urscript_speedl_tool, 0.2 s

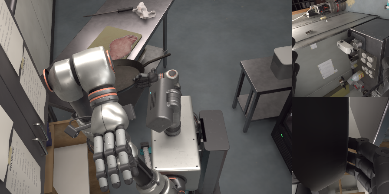R -132 1405 1332, -100 7 -2, 7 100 0, 0, tips 0 -6 141, 23 12 145, 0 11 145, -23 10 145. L -67 575 288, 27 50 -82, 14 83 55, 126, tips 0 76 145, 23 -74 147, 0 -74 147, -23 -74 147. Base. Camera 2362, -3 76 65, 100 5 0

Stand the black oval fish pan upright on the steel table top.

speedl(in_tool([0.000, 0.037, 0.186, -0.01, 0.27, -0.01]), a=5) # right
rq_move(255) # right
set_thumb([0.000, 0.000, 0.000]) # right
set_index([0.000, -0.003, -0.006]) # right
set_middle([0.000, 0.000, 0.000]) # right
set_ring([0.000, 0.001, -0.006]) # right
speedl(in_tool([0.000, 0.000, 0.000, 0.00, 0.00, 0.00]), a=5) # left
rq_move(0) # left
set_thumb([0.000, 0.000, 0.000]) # left
set_index([0.000, 0.000, 0.000]) # left
set_middle([0.000, 0.000, 0.000]) # left
set_ring([0.000, 0.000, 0.000]) # left
set_base([0.000, 0.000, 0.00])
